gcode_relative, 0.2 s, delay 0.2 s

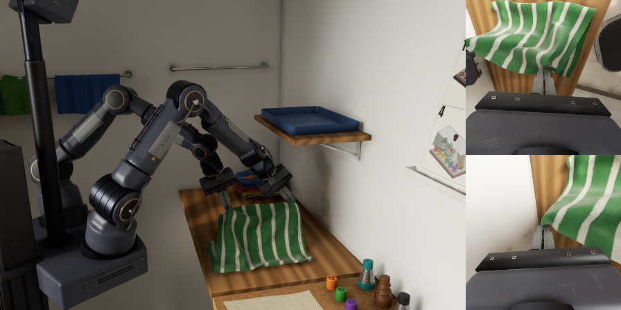R 629 -374 175, 55 -30 -78, -65 42 -63, 2. L 447 -248 172, 30 -13 -94, -79 51 -33, 2. Base. Camera -507 -1202 729, 69 67 -27, 69 -72 -1

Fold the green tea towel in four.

T1 G91 G1 X-11.3 Y-17.8 Z13.3 A-0.4 B-1.9 C0.9 S0.0
T2 G91 G1 X-11.6 Y-17.6 Z14.5 A-0.2 B-2.0 C0.4 S1.0
